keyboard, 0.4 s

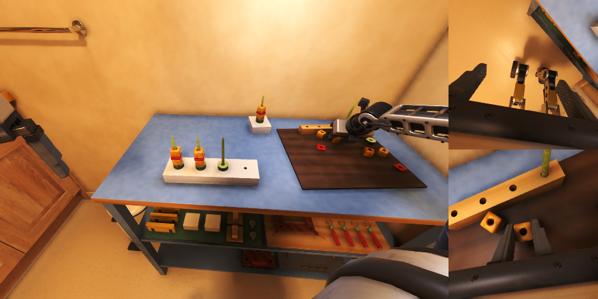R 436 406 547, 10 79 60, 99 0 -16, 26. L -310 201 160, 0 100 0, 90 0 44, 110. Camera 1255, 0 65 76, 100 0 0

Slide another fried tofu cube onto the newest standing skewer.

R> a7 r17 s2 x1
